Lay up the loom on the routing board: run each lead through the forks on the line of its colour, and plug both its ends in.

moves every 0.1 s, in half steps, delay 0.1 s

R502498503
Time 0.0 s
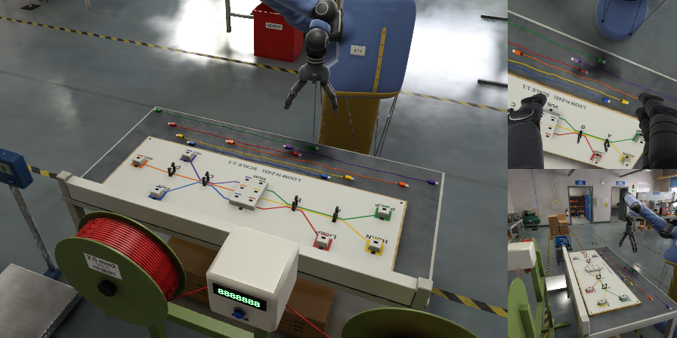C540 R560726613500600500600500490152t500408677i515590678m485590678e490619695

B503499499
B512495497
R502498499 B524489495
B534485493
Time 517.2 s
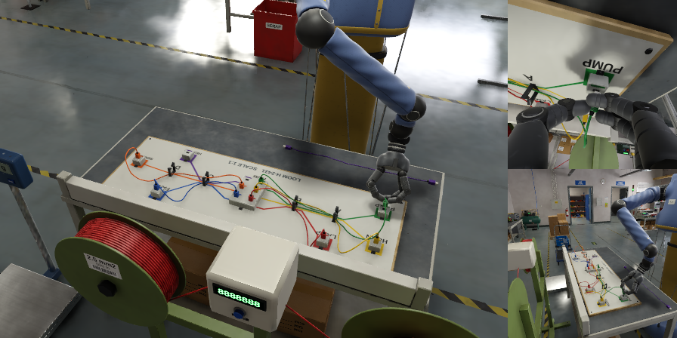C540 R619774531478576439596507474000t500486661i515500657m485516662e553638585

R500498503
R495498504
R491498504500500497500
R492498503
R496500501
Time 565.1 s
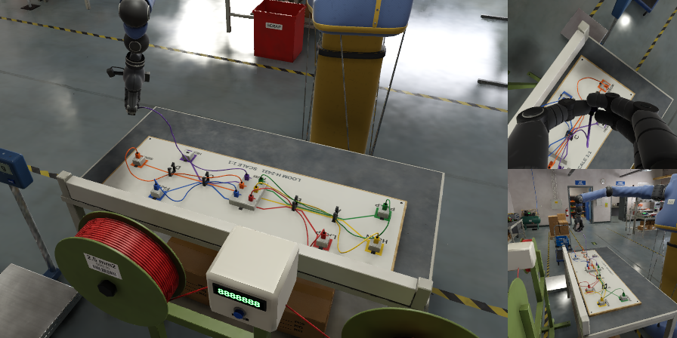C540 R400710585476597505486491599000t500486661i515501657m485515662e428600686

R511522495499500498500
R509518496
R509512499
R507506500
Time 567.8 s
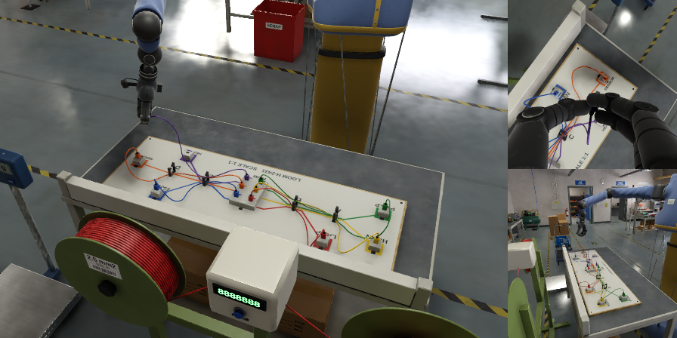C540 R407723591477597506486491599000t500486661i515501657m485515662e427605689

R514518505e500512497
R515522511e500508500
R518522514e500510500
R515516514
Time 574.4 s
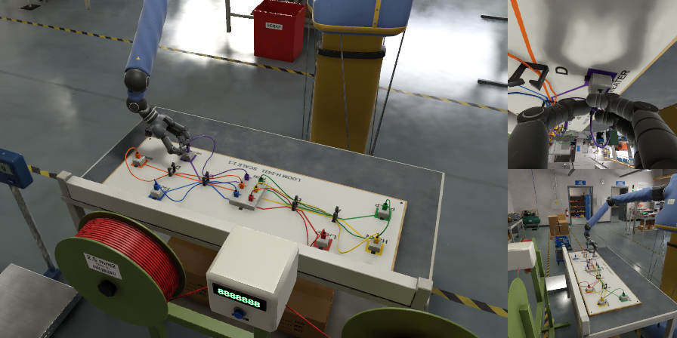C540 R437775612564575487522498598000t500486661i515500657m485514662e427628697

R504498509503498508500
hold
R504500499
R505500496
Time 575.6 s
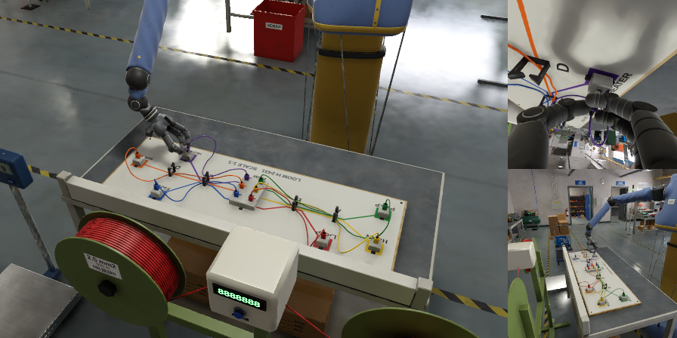C540 R437776613566573481518509598000t500486661i515499656m485515662e426629702

R500504507488500494500
R499506508491512491500
R497506510494506492500
R499506506496496495500
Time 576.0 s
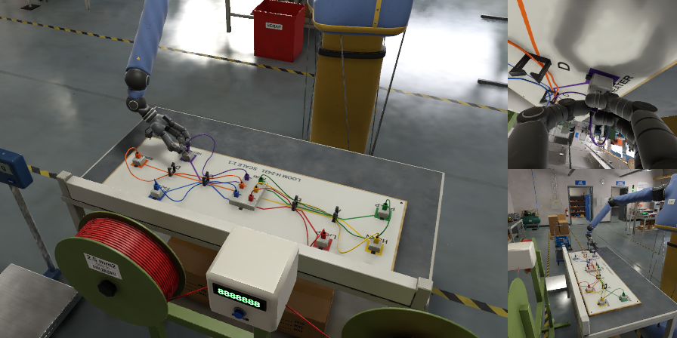C540 R437776615570567475520515597000t500486661i515499656m485515662e426630705

R504504499498494497500
Rm500477485
hold
hold
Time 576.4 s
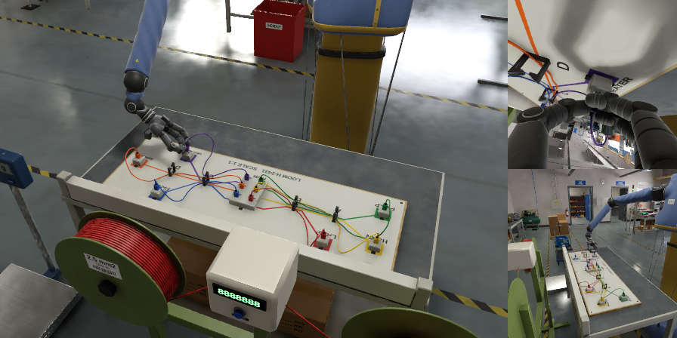C540 R437776615572565476517516597000t500487661i515499656m485515662e426632703

R504498502500502503500
R504492502504504505500
R506490501511504509500
R506488498521502512500t500516490i500496497
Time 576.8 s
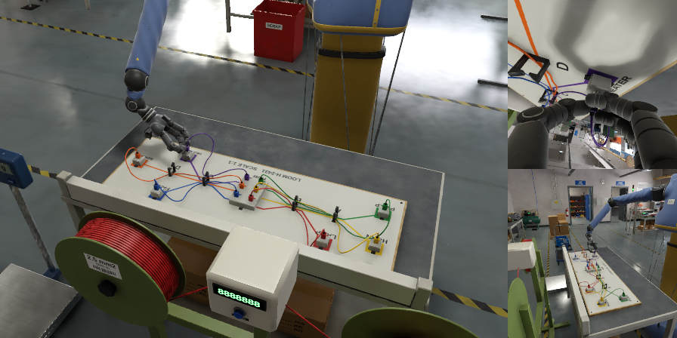C540 R437776615570568476519514597000t500487661i515499656m485515662e426631704

R509490499528502514500t500513493i500498499m500479487
R508494497529504516500t500515491i500497498m500478486
R504496499520502510500t500516490i500496497m500477485
R503496500508500504500t500517489i500495496m500476484
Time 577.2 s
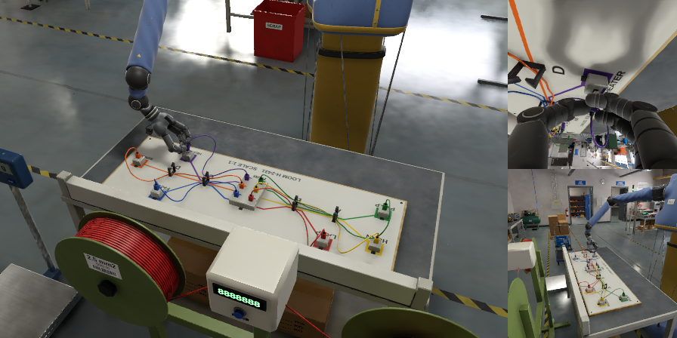C540 R437775614562578488521498598000t500486661i515499656m485514662e426627700

Rt500516490i500496497m500477485
Rt500512493i500499499m500480487
Rt500508495i500501500m500482489
Rt500508496i500502501m500483490
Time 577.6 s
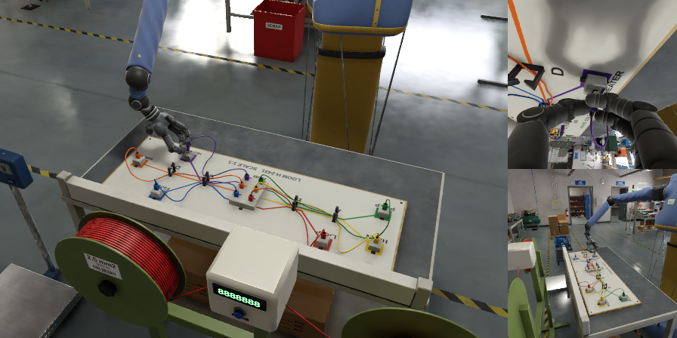C540 R437775614561578489521497598000t500486661i515499656m485514662e426627699

hold
R503498500504502499500
R503500498506502498500
R505500496
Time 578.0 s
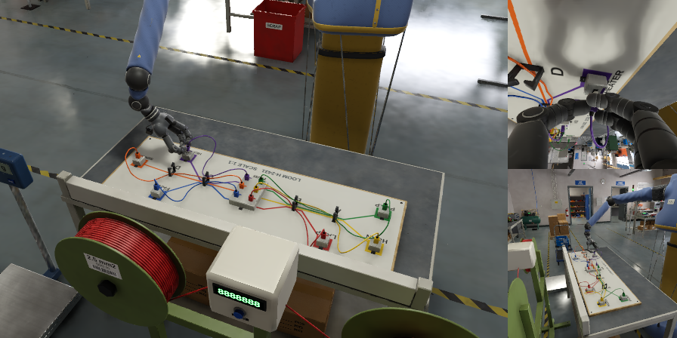C540 R437775614562578490522495597000t500486661i515500657m485514662e426627698

R503500498502500499500
R505498496
R506498495t500509495i500499500
R503500500490504497500t500511494i500498499m500482489
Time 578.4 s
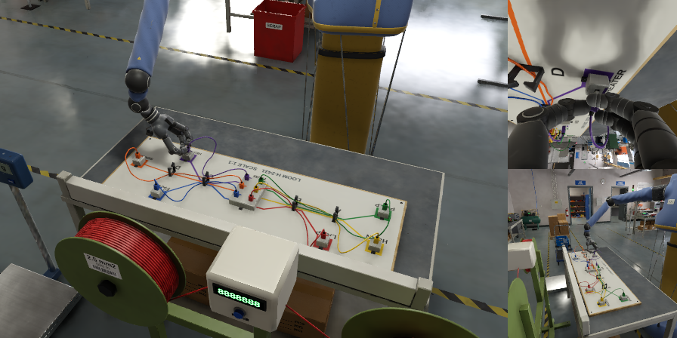C540 R438776613562578491522493597000t500486661i515500657m485514662e427628695

R499500506481506494500t500509495i500499500
R498498511480500492500t500511494i500499499
R500498507484492495500t500513492i500498498m500480487
R501498504486486495500t500512493m500481488
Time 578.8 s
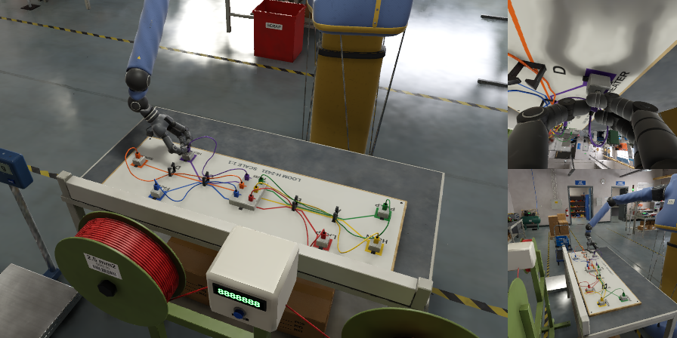C540 R438776614566573483522503598000t500486661i515500657m485514662e426629701

R501498504488488494500t500508495i500501500m500483490
R501500504490502493500t500510494i500499500m500482489
R499500508489512491500t500509495i500501500m500483490
R497500510493506493500t500511494i500498499m500482489
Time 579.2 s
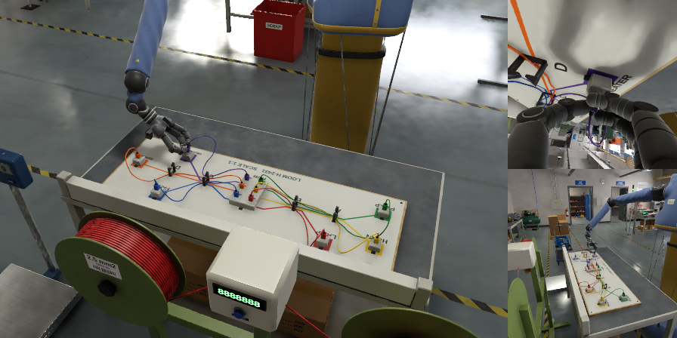C540 R438776614570568479519511598000t500486661i515500657m485514662e426631701

R497500507496496495500t500513492i500497498m500480487
R500502500t500515492i500496498m500479487
Rt500516490i500495497m500478486
R501502504500500500500t500518489i500494496m500477485
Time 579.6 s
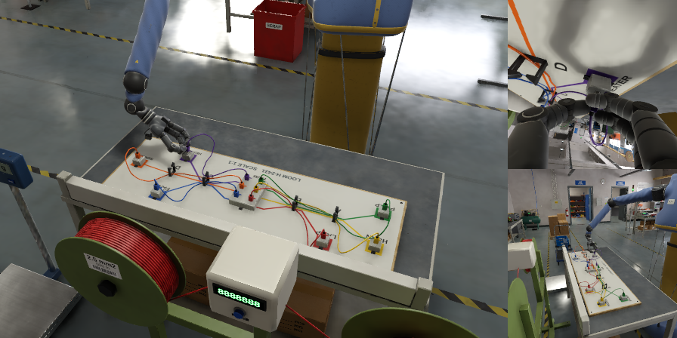C540 R437776615572565478518513598000t500486661i515499656m485514662e427633702

R501502504i500495496
hold
hold
R500500503499502498500
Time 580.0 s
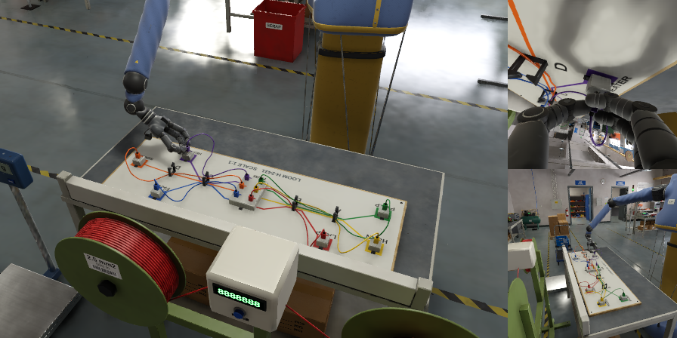C540 R437776615573565478518513598000t500487661i515499656m485514662e427633702

R496500505498504494500
R493502507500500493500
R492502506503496490500
R495504504498500494500
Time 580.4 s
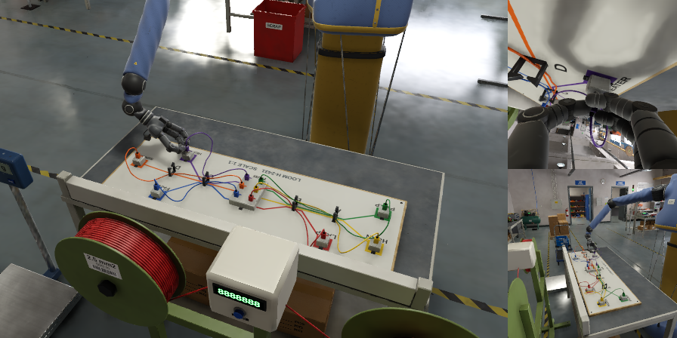C540 R436776615576561478519513597000t500487661i515499656m485514662e427634701

R499504508491510501500
R503502510493510507500
R507500502502500506500
R509500496505496504500
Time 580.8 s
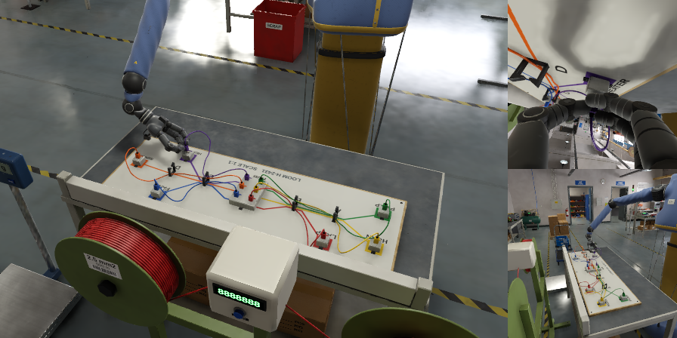C540 R435777616575561473522516596000t500487661i515499656m485514661e427635705

R506500495504498502500
hold
Rt500516489i500496497m500478486
Rt500517488i500495496m500477485
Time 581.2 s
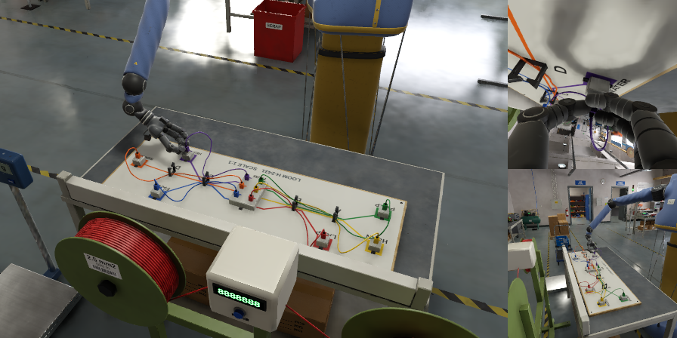C540 R436777615574562476520514597000t500487661i515499656m485514662e427635703

R503496500502500506500t500516490i500496498m500478487
R503496500507500513500t500512492i500499499m500481488
R503494500507500517500t500508495i500502501m500483491
R501496502507500520500t500510494i500500499m500482490
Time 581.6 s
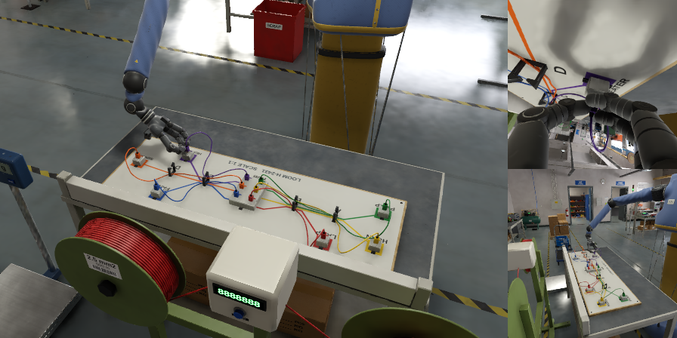C540 R436777615571567478520512597000t500487661i515499657m485514662e426633703

R500496503509500523500t500512493i500499499m500481489
R501498502512500526500t500514491i500497498m500480488
R504498499509498523500t500516490i500496497m500479487
R504500499507496517500t500517488i500495496m500478486
